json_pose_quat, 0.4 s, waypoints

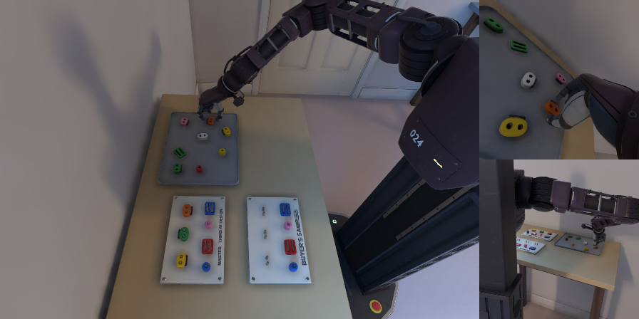R 469 -400 25, 0 0 -100, 95 -30 0, 21, tips 13 16 104, 13 62 106, 6 37 62, -8 34 56, -18 33 50. Base. Camera 555 218 622, -18 -58 -79, -97 23 5
{"arm": {"position": [0.469, -0.400, 0.025], "rotation": [0.002, -0.807, -0.591, 0.000], "gripper": 0.021, "thumb": [0.013, 0.016, 0.104], "index": [0.013, 0.062, 0.106], "middle": [0.006, 0.037, 0.062], "ring": [-0.008, 0.034, 0.056], "little": [-0.018, 0.033, 0.050]}, "base": [0.000, 0.000, 0.000]}

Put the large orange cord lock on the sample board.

{"arm": {"position": [0.469, -0.400, 0.016], "rotation": [0.002, -0.807, -0.591, -0.001], "thumb": [0.013, 0.015, 0.104], "middle": [0.006, 0.036, 0.062]}}
